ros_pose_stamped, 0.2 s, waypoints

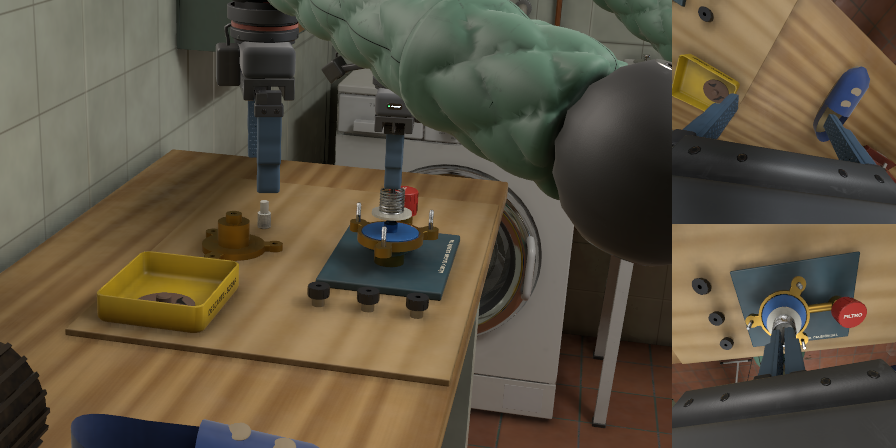R 571 -359 137, 0 0 -100, -26 -97 0, 5. L 764 -57 248, 0 0 -100, 0 100 0, 110. Camera 854 987 553, -15 -93 -33, -99 14 4
right_pose: {position: {x: 0.5712, y: -0.3588, z: 0.1369}, orientation: {x: 0.992, y: -0.129, z: -0.001, w: 0.002}}
right_gripper: {position: 0.0046}
left_pose: {position: {x: 0.7642, y: -0.0566, z: 0.2476}, orientation: {x: 0.000, y: -1.000, z: -0.001, w: 0.001}}
left_gripper: {position: 0.1100}

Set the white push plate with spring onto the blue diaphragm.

right_pose: {position: {x: 0.5716, y: -0.3594, z: 0.1201}, orientation: {x: 0.992, y: -0.129, z: -0.001, w: 0.002}}
right_gripper: {position: 0.0000}
left_pose: {position: {x: 0.7644, y: -0.0571, z: 0.2474}, orientation: {x: 0.000, y: -1.000, z: -0.002, w: 0.001}}
